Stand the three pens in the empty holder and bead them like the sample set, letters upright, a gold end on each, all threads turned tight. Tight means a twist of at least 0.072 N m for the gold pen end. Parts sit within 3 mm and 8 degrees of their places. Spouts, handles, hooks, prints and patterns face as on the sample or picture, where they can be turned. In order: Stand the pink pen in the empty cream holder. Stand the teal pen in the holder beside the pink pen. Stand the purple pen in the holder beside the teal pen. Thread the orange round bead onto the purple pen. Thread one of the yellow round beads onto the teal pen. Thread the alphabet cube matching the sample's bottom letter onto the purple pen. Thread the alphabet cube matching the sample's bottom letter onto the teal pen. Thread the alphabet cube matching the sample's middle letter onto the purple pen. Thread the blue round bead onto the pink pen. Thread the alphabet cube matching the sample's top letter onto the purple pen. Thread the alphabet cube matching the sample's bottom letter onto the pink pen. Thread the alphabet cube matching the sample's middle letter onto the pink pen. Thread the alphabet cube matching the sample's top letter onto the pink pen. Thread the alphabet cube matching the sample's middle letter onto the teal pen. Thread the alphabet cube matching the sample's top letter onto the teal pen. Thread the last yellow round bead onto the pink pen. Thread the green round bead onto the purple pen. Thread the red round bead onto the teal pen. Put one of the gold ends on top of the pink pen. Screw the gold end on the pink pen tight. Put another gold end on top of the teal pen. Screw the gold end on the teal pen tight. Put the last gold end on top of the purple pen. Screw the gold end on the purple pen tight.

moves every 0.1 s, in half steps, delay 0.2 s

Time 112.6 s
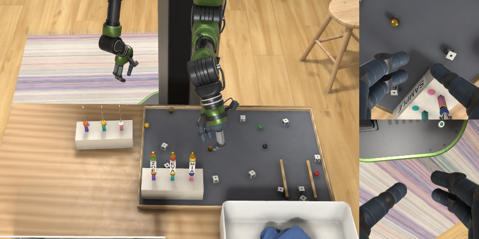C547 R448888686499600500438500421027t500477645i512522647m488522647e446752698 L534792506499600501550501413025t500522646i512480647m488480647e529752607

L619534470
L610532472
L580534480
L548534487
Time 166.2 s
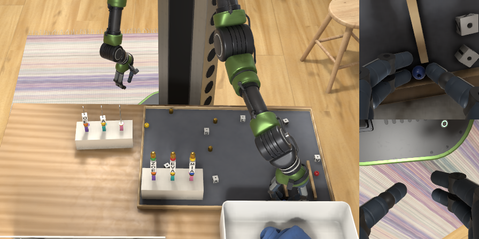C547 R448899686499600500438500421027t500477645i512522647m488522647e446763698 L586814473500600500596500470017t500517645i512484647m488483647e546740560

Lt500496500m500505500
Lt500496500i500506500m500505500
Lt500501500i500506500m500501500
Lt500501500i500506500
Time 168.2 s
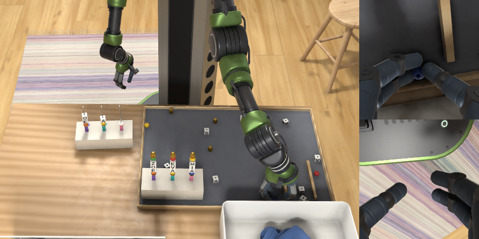C547 R448899686499600500438500421027t500477645i512522647m488522647e446763698 L578814475500600500596500470004t500512645i512495645m488487647e543743562

L495500505t500501500i500499500m500499500
Lt500502500i500497500m500498500
Lt500503500i500496500m500497500
Lt500504500i500495500m500496500
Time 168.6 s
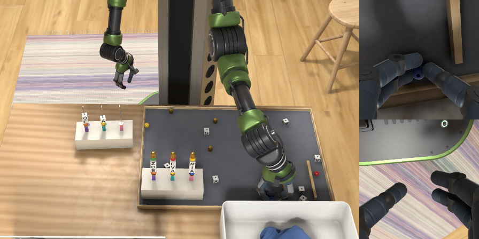C547 R448899686499600500438500421027t500477645i512522647m488522647e446763698 L577814475500600500596500470006t500513645i512495645m488486647e542744564

Lt500504500i500491501
Li500492501
Lm500499499
Li500497501
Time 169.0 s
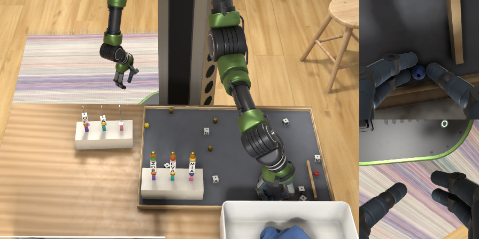C547 R448899686499600500438500421027t500477645i512522647m488522647e446763698 L577814475500600500596500470015t500518645i512488645m488483647e542744564

Li500498501
hold
Li500499500
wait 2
L500502498
L499502494
L500502492
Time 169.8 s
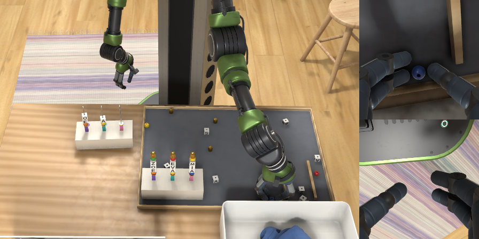C547 R448899686499600500438500421027t500477645i512522647m488522647e446763698 L577814475500600500596500470019t500518645i512483647m488482646e542744564

L500502492
hold
hold
hold
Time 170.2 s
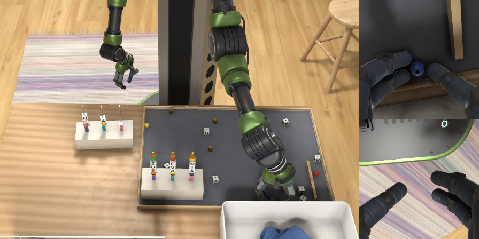C547 R448899686499600500438500421027t500477645i512522647m488522647e446763698 L577814474500600500596500470019t500518645i512483646m488482646e542742562

Lt500497500i500504500m500503500
Lm500504500
Lt500496500i500505500
Lt500496500i500505500m500504500
Li500505500m500504500
Lt500496500i500505500m500504500
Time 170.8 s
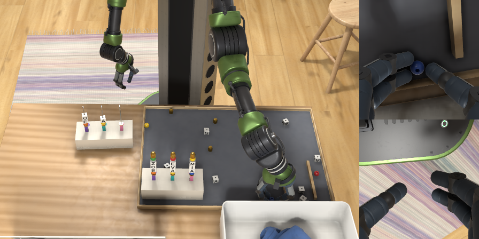C547 R448899686499600500438500421027t500477645i512522647m488522647e446763698 L577814474500600500596500470013t500516645i512486646m488485646e542742561

Lt500496500i500505500m500504500
Lt500501500i500499500m500504500
Lt500499499i500502499m500501499
Lt500496498i500504498m500503498
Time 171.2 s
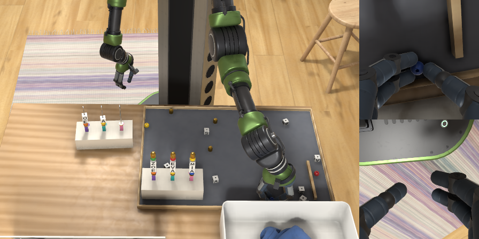C547 R448899686499600500438500421027t500477645i512522647m488522647e446763698 L577814474500600500596500470006t500513645i512490647m488489647e542742561

Lt500494498
hold
hold
hold
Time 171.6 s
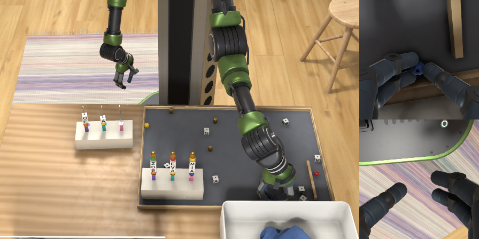C547 R448899686499600500438500421027t500477645i512522647m488522647e446763698 L577814473500600500596500470005t500512645i512490646m488490646e542742561

hold
hold
L500484502
L497464504500502500500
L488432508498510500500
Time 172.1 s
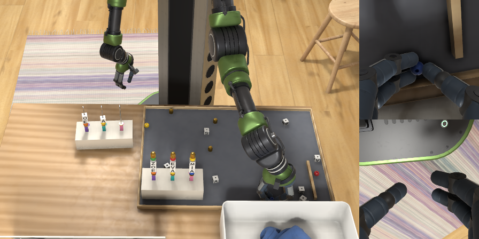C547 R448899686499600500438500421027t500477645i512522647m488522647e446763698 L577814474500600500596500470005t500512645i512490646m488490646e542742561

L472414515500520500500
L445414529500526500500
L420428542500530500500
L399450552500530500500
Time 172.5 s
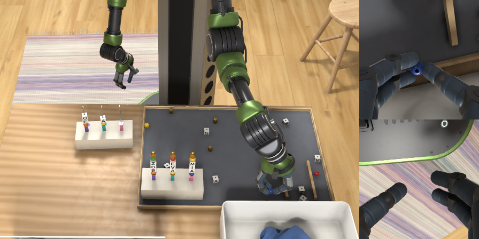C547 R448899686499600500438500421027t500477645i512522647m488522647e446763698 L574802475500600500593500463005t500512645i512490646m488490646e541745565

L388466556500532500500
L384476557502532500500
L386478558502530500500
L386478558502530500500
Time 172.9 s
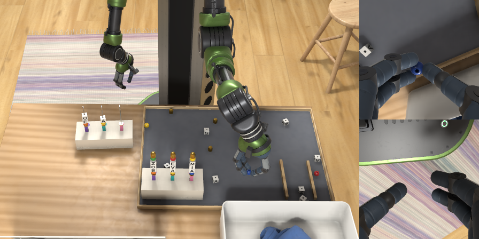C547 R448899686499600500438500421027t500477645i512522647m488522647e446763698 L556793484501600499584499446005t500512645i512490646m488490646e534753577

L386478558500530502500
L386478558500532502500
L386478558500532502500
L388478558502530500500
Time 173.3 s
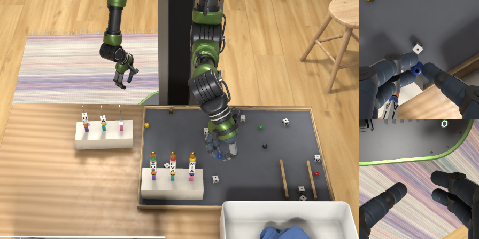C547 R448899686499600500438500421027t500477645i512522647m488522647e446763698 L535789494501600500572499431005t500512645i512490646m488490646e528758588

L388478556502530500500
L386478556502530500500
L386478556500532502500
L386478558502532502500
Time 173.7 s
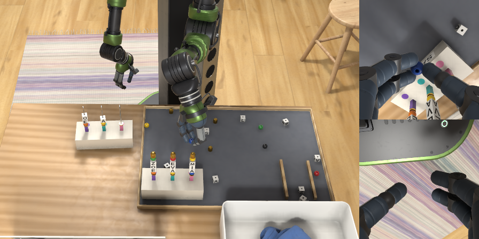C547 R448899686499600500438500421027t500477645i512522647m488522647e446763698 L514784505501600500557499418005t500512645i512490646m488490646e524760597

L388478558502532502500
L388478556502530500500
L388478556500530500500
L386478556500530502500
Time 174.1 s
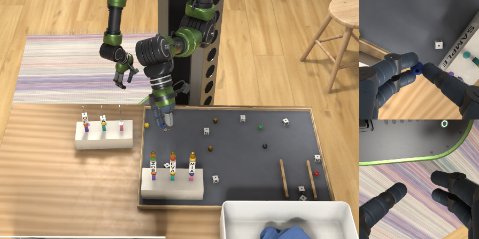C547 R448899686499600500438500421027t500477645i512522647m488522647e446763698 L493780515501600500540499408005t500512645i512490646m488490646e521761602

L386476556500530502500
L390478555502530502500
L399480552502528500500
L420486542502522500500
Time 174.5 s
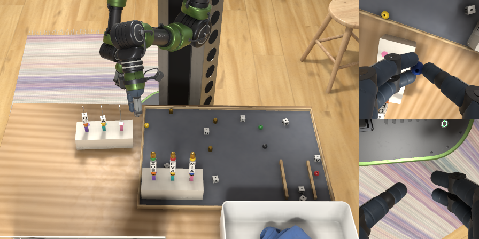C547 R448899686499600500438500421027t500477645i512522647m488522647e446763698 L473776525501600499522499402005t500512645i512490646m488490646e517761603

L443490529502516502500
L470494516
L488498508500504502500
hold
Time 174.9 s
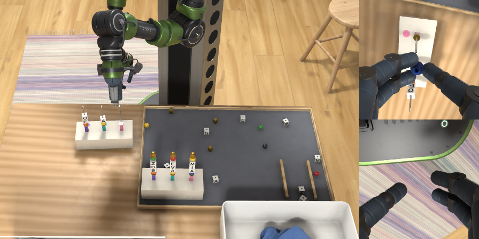C547 R448899686499600500438500421027t500477645i512522647m488522647e446763698 L459773533501600500509500400005t500512645i512490646m488490646e512760602

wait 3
L504502501
hold
L504502501
hold
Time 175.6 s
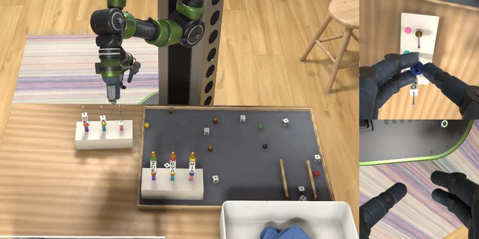C547 R448899686499600500438500421027t500477645i512522647m488522647e446763698 L458773533500600500508500400005t500512645i512490646m488490646e511760602

hold
L502502500
L506504501
L510508502
L512508502
L512510502
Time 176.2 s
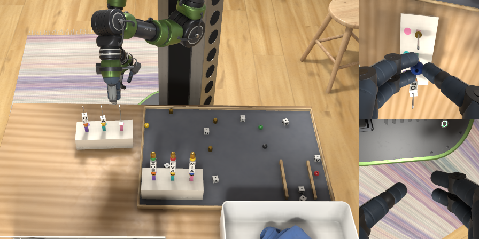C547 R448899686499600500438500421027t500477645i512522647m488522647e446763698 L458773533500600500508500400005t500512645i512490646m488490646e512760603

L512508502
L512508502
L512508502
L512510502502500500500
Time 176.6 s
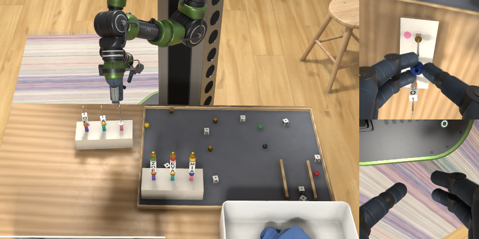C547 R448899686499600500438500421027t500477645i512522647m488522647e446763698 L460774533500600500508500400005t500512645i512490646m488490646e513760604

L508512502
L504512501
L502512500
L502510502
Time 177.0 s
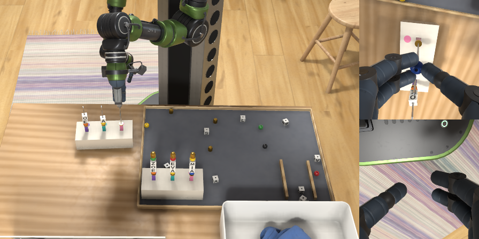C547 R448899686499600500438500421027t500477645i512522647m488522647e446763698 L462776533500600500508500400004t500511645i512491646m488490646e515761605

L502510502
L502510502
hold
hold
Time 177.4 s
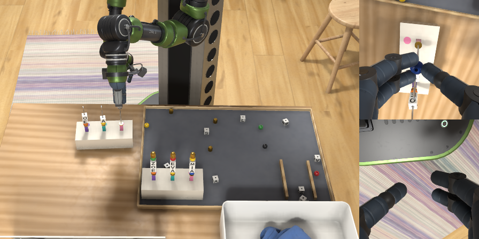C547 R448899686499600500438500421027t500477645i512522647m488522647e446763698 L462778533500600501508501400004t500511645i512491646m488490646e515761605

hold
L500514500
L500528500
L502544502
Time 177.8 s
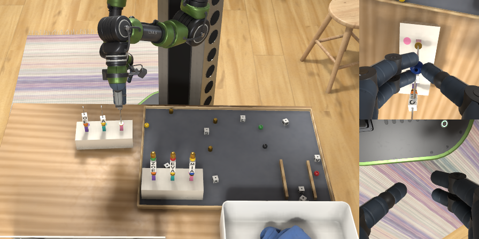C547 R448899686499600500438500421027t500477645i512522647m488522647e446763698 L462779533500600501508501400004t500511645i512491646m488490646e516761606

L502552502
L502558502
L502556500
L502550502
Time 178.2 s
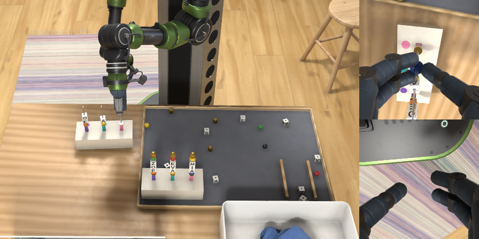C547 R448899686499600500438500421027t500477645i512522647m488522647e446763698 L462786533500600501508501400004t500511645i512491646m488490646e517762607

L502544502
L502534502
L502526500t500498499
L502514500t500499500i500501500m500501500
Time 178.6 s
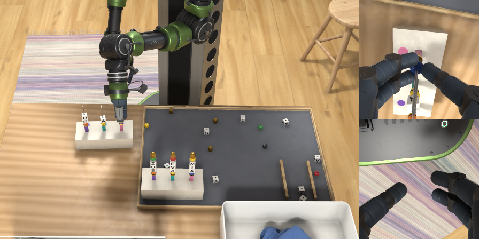C547 R448899686499600500438500421027t500477645i512522647m488522647e446763698 L462795533500600501508501400004t500511645i512491646m488490646e519762609

Lt500501500i500499500m500499500
Lt500502500i500498500m500498500
Lt500503500i500496500m500496500
Lt500504500i500495500m500495500
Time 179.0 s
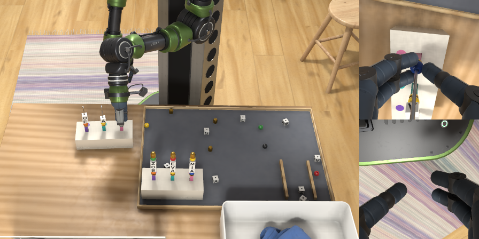C547 R448899686499600500438500421027t500477645i512522647m488522647e446763698 L462797533500600501508501400005t500512645i512490646m488489646e520762610

Lt500506500i500492500m500494500
L502502502i500494500
hold
Lt500502501m500498501
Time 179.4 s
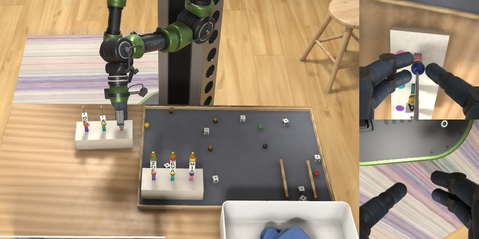C547 R448899686499600500438500421027t500477645i512522647m488522647e446763698 L462797533500600501508501400016t500517645i512484646m488484646e520762610

hold
hold
hold
L500486500498500500500
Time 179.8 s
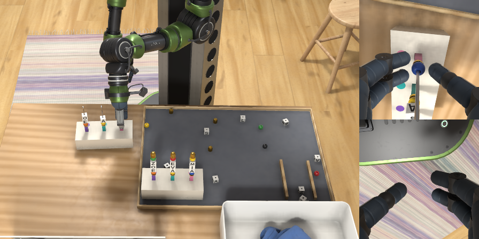C547 R448899686499600500438500421027t500477645i512522647m488522647e446763698 L462798533500600501508501400021t500520646i512482646m488481647e520762610

L498468500
L498442500
L500424500
L500412502
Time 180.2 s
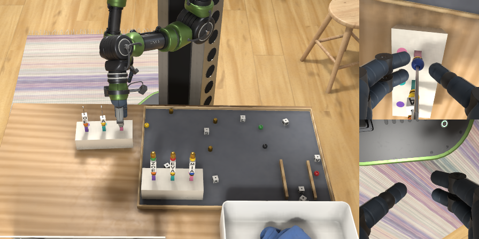C547 R448899686499600500438500421027t500477645i512522647m488522647e446763698 L462794533500600500508500400021t500520646i512482646m488481647e520762610

L504412501t500502500i500498500m500498500
L526434493500494500500
L553462482500486500500
L583486472500476498500
